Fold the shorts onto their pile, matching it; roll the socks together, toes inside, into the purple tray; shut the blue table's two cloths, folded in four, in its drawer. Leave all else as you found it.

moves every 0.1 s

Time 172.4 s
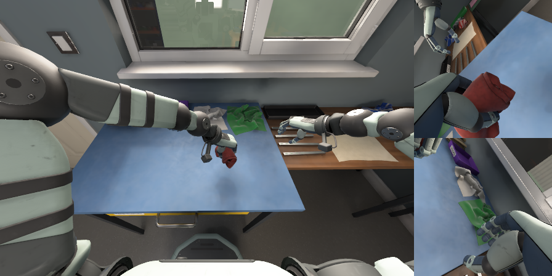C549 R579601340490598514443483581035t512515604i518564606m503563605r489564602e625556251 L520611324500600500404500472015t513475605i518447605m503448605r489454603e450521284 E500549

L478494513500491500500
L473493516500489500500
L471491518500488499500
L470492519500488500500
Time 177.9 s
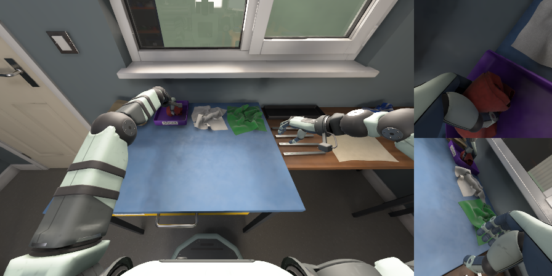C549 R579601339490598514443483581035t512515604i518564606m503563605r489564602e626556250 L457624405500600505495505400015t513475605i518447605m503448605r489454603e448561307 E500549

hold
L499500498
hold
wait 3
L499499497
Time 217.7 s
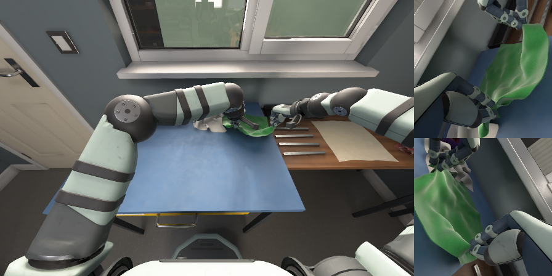C549 R574603361499599512457489590000t512532604i519539604m504538605r489538602e610541271 L535605359500599510456509411000t511471605i518458605m503457606r490462602e467546300 E500549

R492480482504499499500 L490479483505500500500
R492480483505499500500 L489480483506500500500
R492480484505500500500e509501485 L489480484506500500500e485488496
R492480485504500500500 L489479485505500500500e486489496
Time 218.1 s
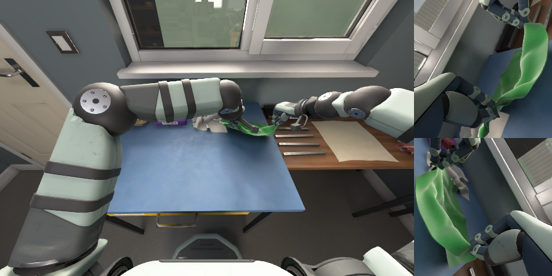C549 R571594354499598519456483588000t512532604i519539604m504538605r489538602e614540263 L531597353500598518456516412000t511471605i518458605m503457606r490462602e460539298 E500549

R491481485504500500500 L488480486505500500500
R490481486505499500500 L487480487505500500500
R489480487505500500500 L486480487505499500500
R489480487505500500500 L486480487504500500500
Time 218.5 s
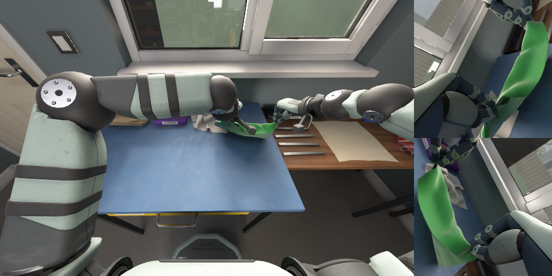C549 R568588350499597525456477587000t512532604i519539604m504538605r489538602e616540258 L527589349500597525456522413000t511471605i518458605m503457606r490462602e454533295 E500549

R488481487505500500500e503502494 L485480487504500500500
R487481488505500500500e504505497 L485480488505500500500
R486481488504500500500e503504499 L484481488505500500500
R485480488505500499500e501502500 L483481489505500500500
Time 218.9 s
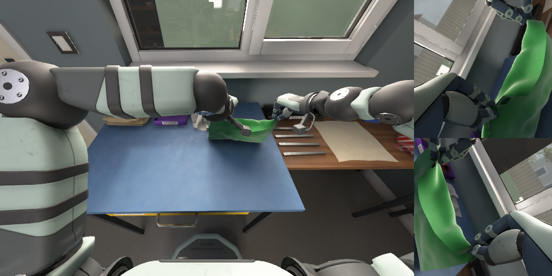C549 R562579344499595532456471585000t512531604i519539604m504538605r489538602e618541255 L520580344500595532456529415000t511471605i518458605m503457606r490462602e447528291 E500549

R484481489505500499500e500501501 L482481489505500500500
R483480489505500500500e499499502 L482481489505500500500
R483480490505500500500e498497503 L481481489504500500500
R482480490505500500500e496495503 L481481490504500500500
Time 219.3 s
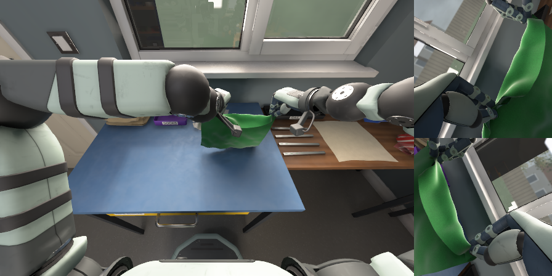C549 R556571341500592540456464582000t512531604i519539604m504538605r489538602e617540256 L513573340500592539456535417000t511471605i518458605m503457606r490462602e440524286 E500549

R481480491505500500500e494492503 L480481491505500500500e483490485
R481480491505500500500e493491504 L479481491505500500500e483488481
R482481492504500500500e493492505 L480483491505500500500
R485485494503500500500e493493505 L483487493
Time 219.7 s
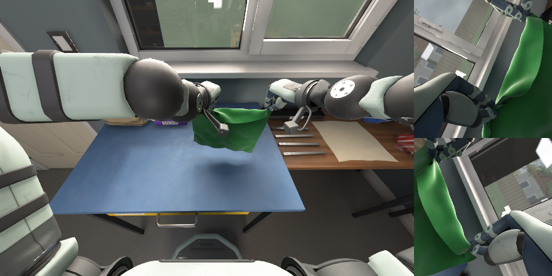C549 R549563338499589545456459580000t512531604i519539604m504538605r489538602e615537257 L505565337500589545456541420000t511471605i518458605m503457606r490462602e432520280 E500549

R489490496503500500500 L488490496502500500500
R494494498 L494495498
L498498498
hold
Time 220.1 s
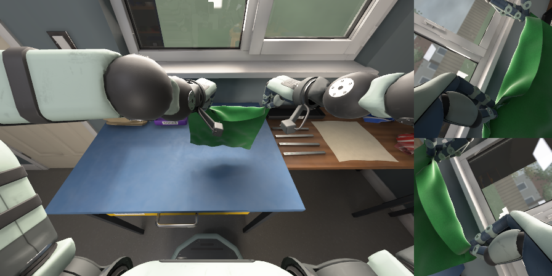C549 R547561337499588547456458579000t512531604i519539604m504538605r489538602e614535258 L503563336500589546456541420000t511471605i518458605m503457606r490462602e429520278 E500549

hold
hold
hold
L499499500501500500500
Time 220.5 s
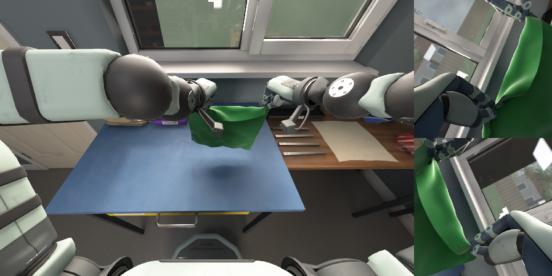C549 R547561337499588547456458579000t512531604i519539604m504538605r489538602e614535258 L503563336500589546456541420000t511471605i518458605m503457606r490462602e429520278 E500549

hold
hold
hold
hold
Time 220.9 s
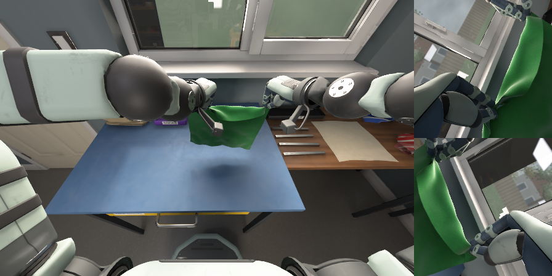C549 R547561337499588547456458579000t512531604i519539604m504538605r489538602e614535258 L503563337500588547456542421000t511471605i518458605m503457606r490462602e429520278 E500549

hold
hold
hold
hold
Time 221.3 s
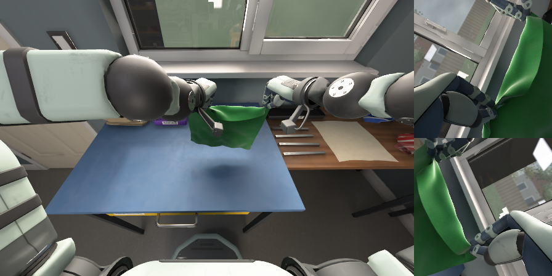C549 R547561337499588547456458579000t512531604i519539604m504538605r489538602e614535258 L503563337500588547456542420000t511471605i518458605m503457606r490462602e429520278 E500549

hold
hold
hold
hold
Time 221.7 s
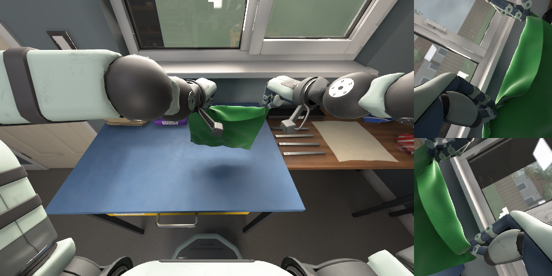C549 R547561337499588547456458579000t512531604i519539604m504538605r489538602e614535258 L503563337500588547456542420000t511471605i518458605m503457606r490462602e429520278 E500549

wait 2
R499499494 L499501495
R499499490e502503499 L499503490
R500498484e504505499 L499504484500499500500
R500498480500500499500e505505497 L499506480
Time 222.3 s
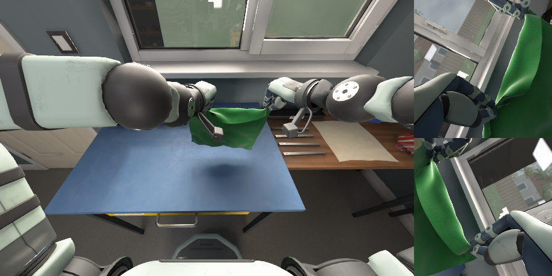C549 R547561335499588547456458579000t512531604i519539604m504538605r489538602e615536257 L503564334499588547456542420000t511471605i518458605m503457606r490462602e430519276 E500549

R500499478e505505496 L500507478e503491489
R500499478e505506496 L499507478e504489484
R499500476 L499506477e504489485
R499502475 L499506476
